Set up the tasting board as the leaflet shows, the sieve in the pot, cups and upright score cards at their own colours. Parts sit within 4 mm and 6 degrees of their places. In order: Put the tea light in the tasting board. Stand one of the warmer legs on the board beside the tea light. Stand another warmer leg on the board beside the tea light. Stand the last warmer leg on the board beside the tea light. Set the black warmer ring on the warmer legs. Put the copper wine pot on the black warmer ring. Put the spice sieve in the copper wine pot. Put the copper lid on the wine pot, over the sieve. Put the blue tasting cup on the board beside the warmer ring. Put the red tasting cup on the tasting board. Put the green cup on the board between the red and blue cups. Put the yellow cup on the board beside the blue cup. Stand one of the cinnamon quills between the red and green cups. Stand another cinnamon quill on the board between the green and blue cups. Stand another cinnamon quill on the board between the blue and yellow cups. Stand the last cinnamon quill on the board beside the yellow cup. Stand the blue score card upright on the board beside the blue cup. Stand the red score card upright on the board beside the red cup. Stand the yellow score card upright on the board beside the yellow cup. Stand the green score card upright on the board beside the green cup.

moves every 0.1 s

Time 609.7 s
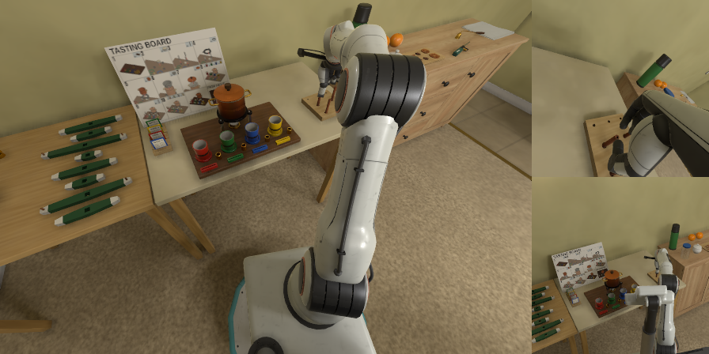C555 R557633449502600503531496595013t524542655i524591657m508562605r486557594l470555584e537547313

hold
R500506499t500498500i500498499
R500514499500501500500t500500499i501496498m500500498r500500498l500500499
R500520499t500499500i500499499m501500500r499500500l500500501
R500520499t500502500i500498500m501500500r500500499l500500499
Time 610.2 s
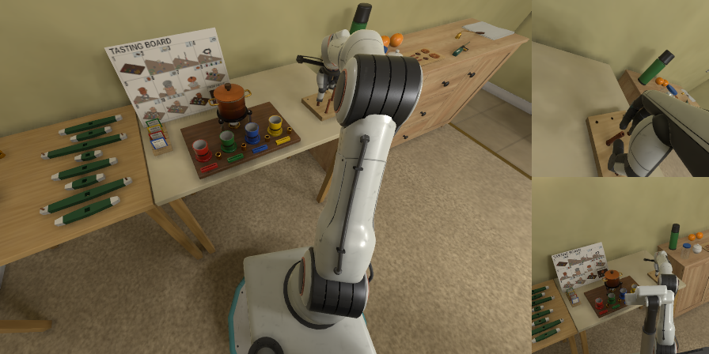C555 R557640449502600503532497595012t524542654i525589656m509561604r486557593l470555585e537548314

R500515499t500502501i499501501m500500502r500500501l500500501
R500508499t500502500i500499500m499500500l501500500
R500503499t500501500i500501500m499500501l500500501
R500502499
hold
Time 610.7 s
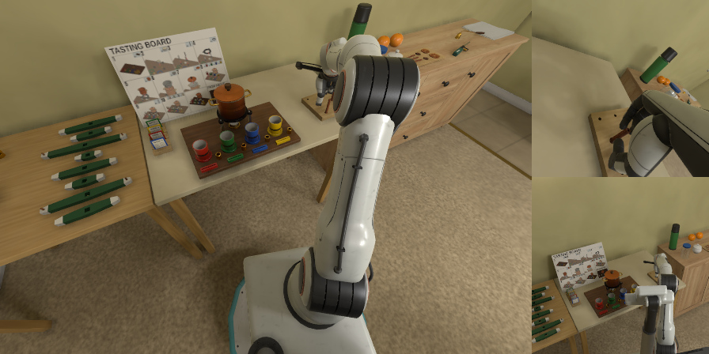C555 R557644449502600503532496595010t524544654i525590657m508561606r486557594l469555585e537549316

hold
Rt500502500i500497500
Rt500505500i500495500
Ri500495500
Ri501495500m500501500
Rt500502500i501494499
Rt500502500
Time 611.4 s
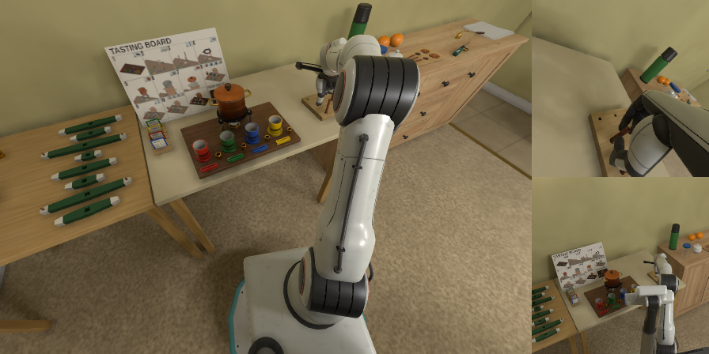C555 R557644449502600503532496595002t524549654i526583657m509562605r486557594l469555585e537549316

Rt500503500i500495500
Rt500504500i500495500
Rt500499500i500500499
Rt501501499i501498498m500500499r500500498l501500498
R500500499t501504497i501496497m500500495r500500496l501501496
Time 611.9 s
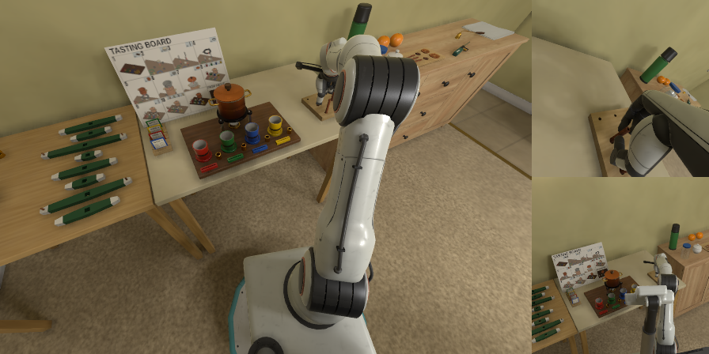C555 R557644449502600503532496595000t524550655i526581657m509562605r486557594l469555585e537549316

Rt501505498r500500496
Rt500506498i500495498m500500495r500500496l501501496
Rm500500496r500500496l501501496
Rm500500496r500500496
Rt501505498i501495498m500500496r500501496l500501497
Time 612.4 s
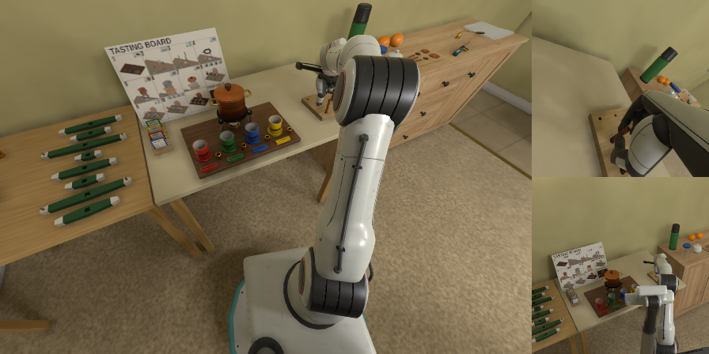C555 R557644449502600503532496595000t524551654i526579656m509562597r486557586l470557578e537549316

Rm500500496r500501496l500501497
Rm500500496r499501496l500501497
Rm500500496r499501496l500501497
R500494499
R500484499m500502498r500502498l500501498
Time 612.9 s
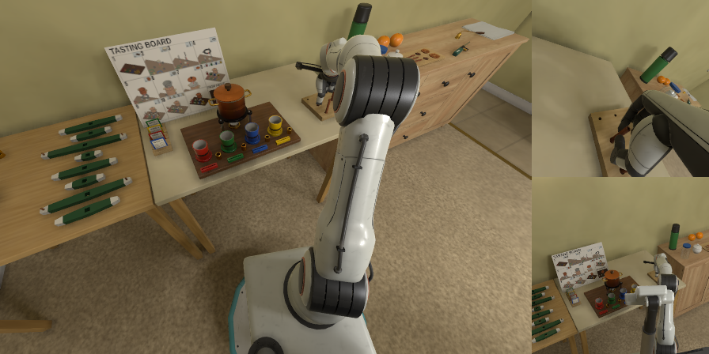C555 R557644449502600503532496595000t524551654i526579656m509562591r486559581l469559573e537549316

R497471497
R492461493500498500500
R481460485500495500500
R469471476500493500500
R461482470500492500500
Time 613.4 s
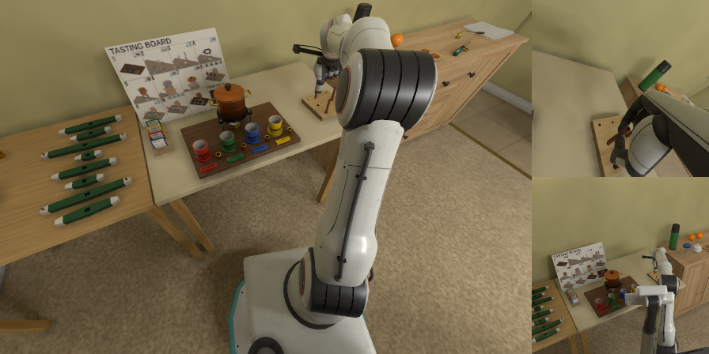C555 R549627443502600504526495596000t524551654i526579656m509564589r486560580l469560572e534542306

R458488467500491500500
R458490467499490500500
R458491467499491500500
R457491466499491501500
R457491466499490501500
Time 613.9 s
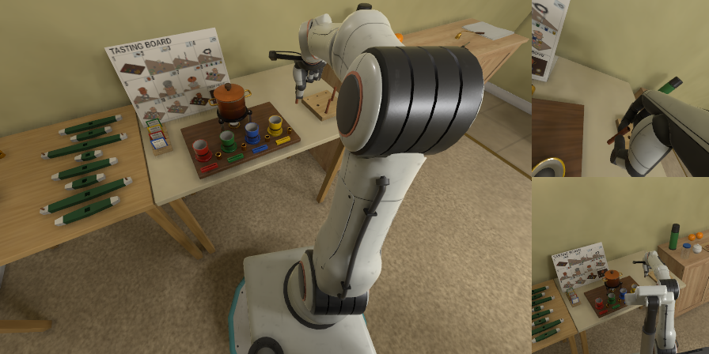C555 R528622427502600506511494599000t524551654i526579656m509564589r486560580l469560572e529534287

R458491467499490501500
R458491467499491501500
R458491467499491501500
R457491466499490501500
R457491467499490501500
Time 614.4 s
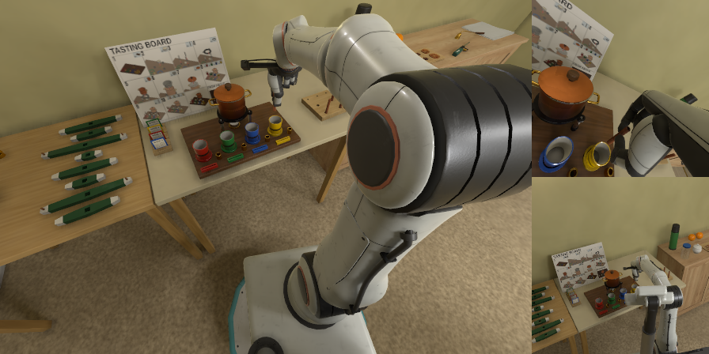C555 R505617409501600507493494600000t524551654i526579656m509564589r486560580l469560572e528531271

R458491468499490501500
R458491467498490501500
R458491467498491501500
R457491467499491501500
R458493467499490501500
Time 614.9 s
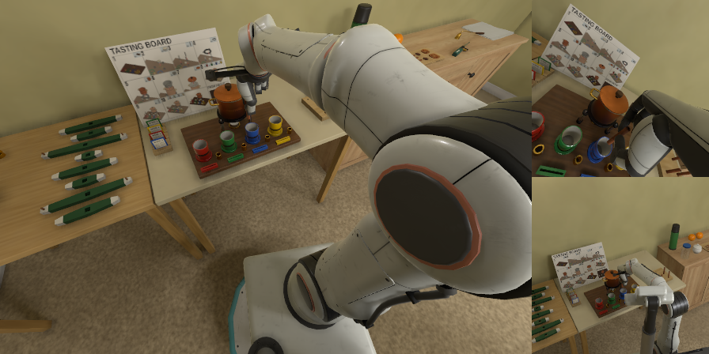C555 R480611389501600507474494596000t524551654i526579656m509564589r486560580l469560572e531530260

R458497467499490501500
R458504468499490501500
R461515470499491501500
R467529475499493501500
R476539481499494501500
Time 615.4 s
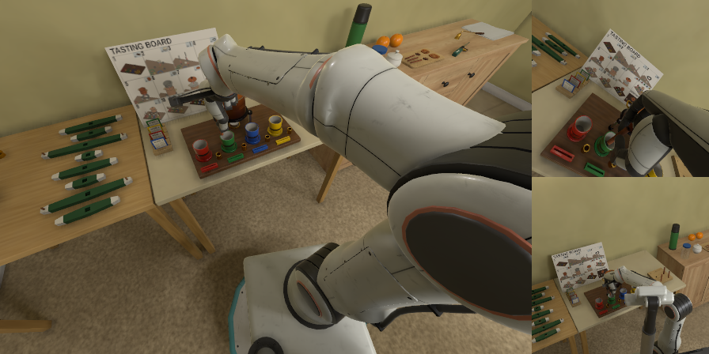C555 R458617373500600507459494591000t524551654i526579656m509564589r486560580l469560572e533530258

R487541489
R494535495
R498524498500499502500
R500514499
R501506500500500501500
